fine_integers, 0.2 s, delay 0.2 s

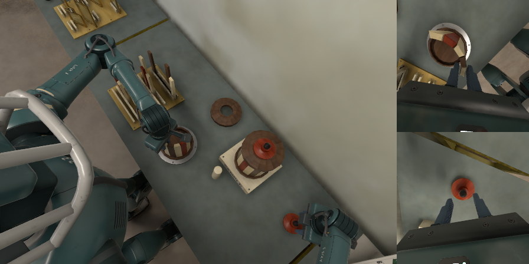R 548 -392 74, 0 0 -100, -84 -54 0, 47. L 318 95 144, 0 0 -100, -92 -39 0, 18. Base. Camera 256 -169 871, 24 30 -93, 81 -58 2
54828,-39209,7368,-27575,15006,72,4714,31757,9474,14444,-26128,17409,83,1822,0,0,0

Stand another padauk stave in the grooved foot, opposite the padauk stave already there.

54827,-39207,7374,-27575,15006,71,4714,31751,9475,15351,-26125,17411,63,2640,2,0,0
